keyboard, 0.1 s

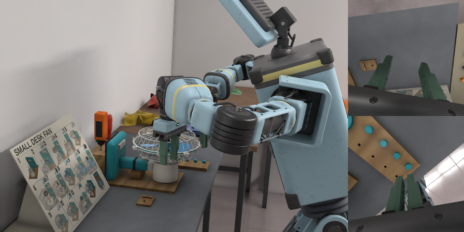R 152 640 1964, 2 100 -2, 69 0 73, 6. L 9 502 1400, 0 100 0, -52 0 -85, 46. Base. Camera 734, 1 26 97, 100 -5 0

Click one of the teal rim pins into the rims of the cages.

R> f1 z2
